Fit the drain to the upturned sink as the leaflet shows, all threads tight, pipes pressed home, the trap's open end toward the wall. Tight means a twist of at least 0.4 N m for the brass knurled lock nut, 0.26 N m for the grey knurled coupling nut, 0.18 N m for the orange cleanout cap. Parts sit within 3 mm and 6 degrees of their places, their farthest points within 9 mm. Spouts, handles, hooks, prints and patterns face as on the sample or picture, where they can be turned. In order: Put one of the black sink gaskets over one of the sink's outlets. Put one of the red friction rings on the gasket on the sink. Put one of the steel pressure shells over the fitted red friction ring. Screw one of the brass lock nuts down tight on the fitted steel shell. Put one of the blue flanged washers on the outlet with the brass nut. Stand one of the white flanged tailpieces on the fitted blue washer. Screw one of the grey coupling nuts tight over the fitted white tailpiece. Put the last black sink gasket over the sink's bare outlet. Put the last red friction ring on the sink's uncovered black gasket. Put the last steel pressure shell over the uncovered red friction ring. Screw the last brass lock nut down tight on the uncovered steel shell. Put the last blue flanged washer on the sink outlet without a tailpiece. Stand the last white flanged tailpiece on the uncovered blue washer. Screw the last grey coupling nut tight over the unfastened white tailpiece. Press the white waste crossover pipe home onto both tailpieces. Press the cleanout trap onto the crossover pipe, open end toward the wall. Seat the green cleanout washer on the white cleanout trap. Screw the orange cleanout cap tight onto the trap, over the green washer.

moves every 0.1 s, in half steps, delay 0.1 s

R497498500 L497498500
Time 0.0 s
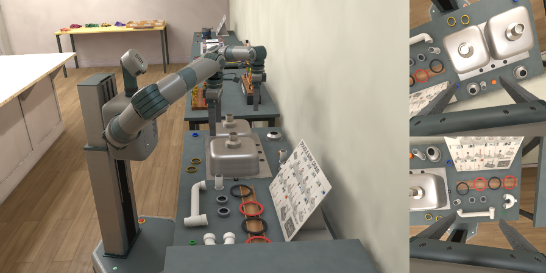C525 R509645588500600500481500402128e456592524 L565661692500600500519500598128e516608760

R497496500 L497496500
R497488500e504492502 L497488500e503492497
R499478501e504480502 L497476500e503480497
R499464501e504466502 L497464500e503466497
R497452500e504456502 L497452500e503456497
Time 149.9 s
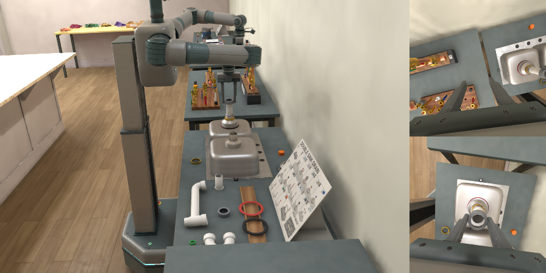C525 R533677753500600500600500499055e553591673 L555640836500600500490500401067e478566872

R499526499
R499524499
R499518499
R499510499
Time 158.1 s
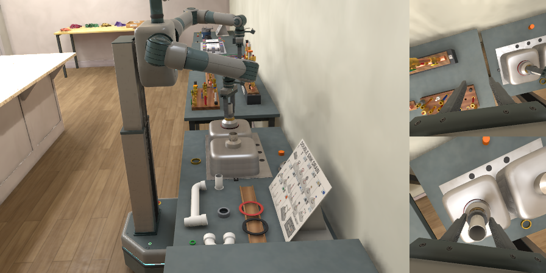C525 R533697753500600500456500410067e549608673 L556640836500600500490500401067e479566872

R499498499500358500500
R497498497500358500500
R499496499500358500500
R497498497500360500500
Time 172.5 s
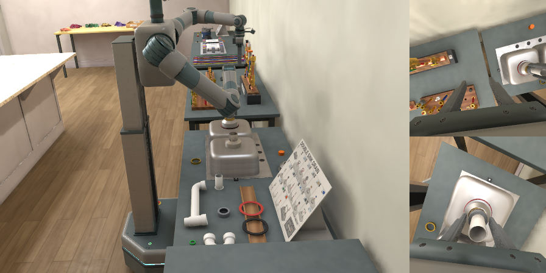C525 R533697754500600500596500526067e525650671 L556640836500600500490500401067e479566872

R499498499500478500500
R499498499500454500500
R499498499500420500500
R499498499500394500500e557432488
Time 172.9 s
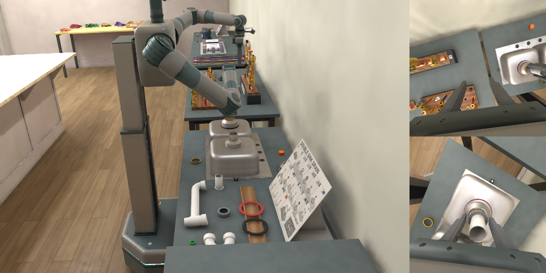C525 R533697754500600500591500540067e527648671 L555640836500600500490500401067e479566872

R499498499500376500500
R500498497500368500500
R497498497501366501500
R497498497501366501500
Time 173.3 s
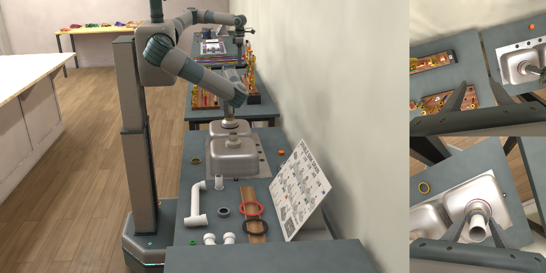C525 R533697754500600500544500590067e535638669 L556640836500600500490500401067e479565872

R496498498501366501500
R496498498500366500500
R497498500500366500500
R499498499501366501500
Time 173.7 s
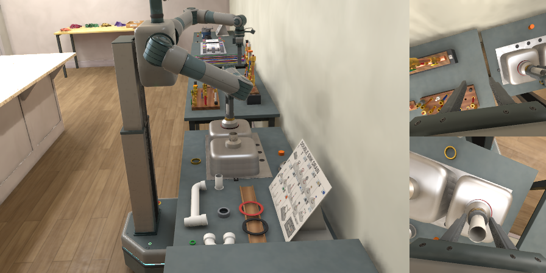C525 R533697754500600500470500595067e541629669 L555640836500600500490500401067e479565872

R499498499501366501500
R499498496501370501500
R497496497500388500500
R499496499500412500500
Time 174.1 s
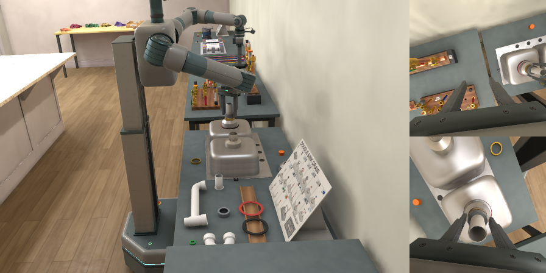C525 R533697754500600500413500548067e545621670 L556640836500600500490500401067e479565872

R499498499500446500500
R499498499500472500500
hold
R497498497
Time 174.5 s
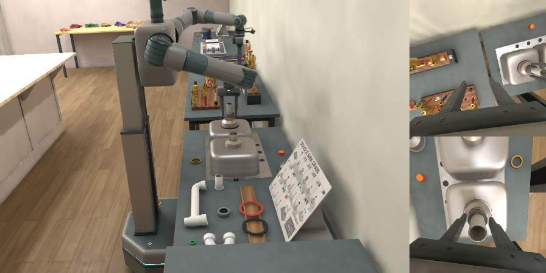C525 R533697754500600500402500519067e546617671 L555640836500600500490500401067e479565872

hold
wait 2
R499498499500500500460
R499498499500500500460
R499498499500500500460
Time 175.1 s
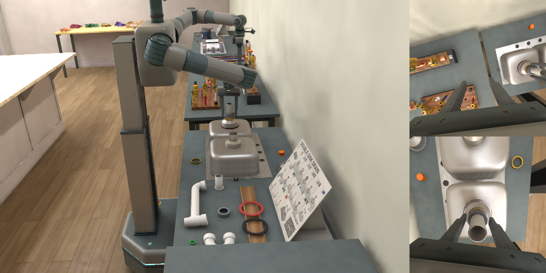C525 R533697754500600500402500518061e546616671 L555640836500600500490500401067e479565872

R497498497500500500490
R497498497500504500490
R497498497500522500490
R497498497500548500500
R497498500500584500500
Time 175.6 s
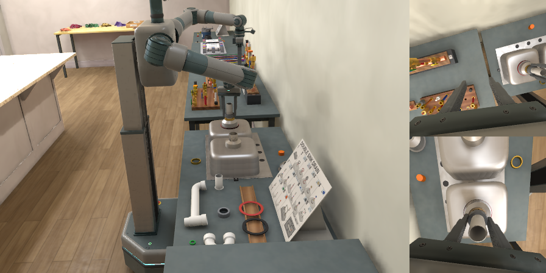C525 R533697754500600500402500521056e546617671 L556640836500600500490500401067e479565872

R497498500500612500500
R499498499500630500500
R499498499500636500500
R499498499500640500500
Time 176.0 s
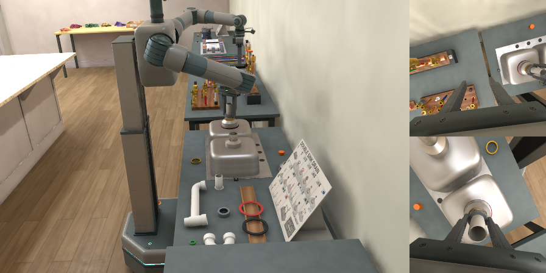C525 R533697754500600500428500569056e544622670 L556640836500600500490500401067e479565872

R499498499501648499490
R499498499501650499490
R497498497500650500490
R497498497500652500500
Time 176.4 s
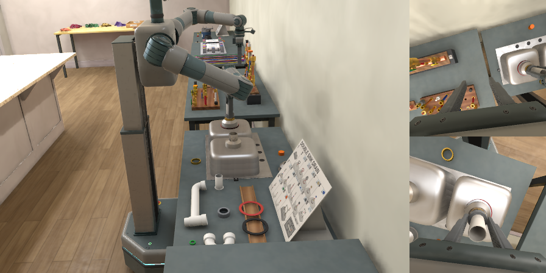C525 R533697754500600500494500600057e540630669 L556640836500600500490500401067e478565872

R497498497500648500500
R499498499500632500500
R500500497500602500490
R499500496500570500490
